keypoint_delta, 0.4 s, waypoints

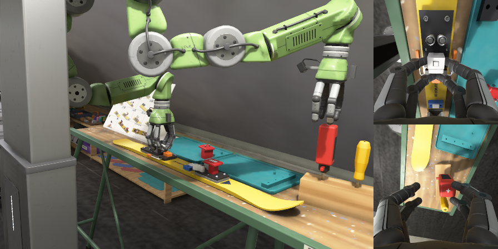R 370 138 843, -2 100 0, 55 1 83, 61, tips 18 -38 146, 18 39 146, -18 39 146, -18 -39 146. L -82 340 1205, 3 100 -3, 76 0 65, 26, tips 18 21 147, 18 -21 146, -18 -4 146, -18 6 146. Base. Camera 1249, 1 20 98, 100 -4 0

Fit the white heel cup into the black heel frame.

R500500500498500497503501504t500499500i500500500m500500500r500500500 L499502503488501489511501508t500484494i501519494m500518490r500483490 B500500500
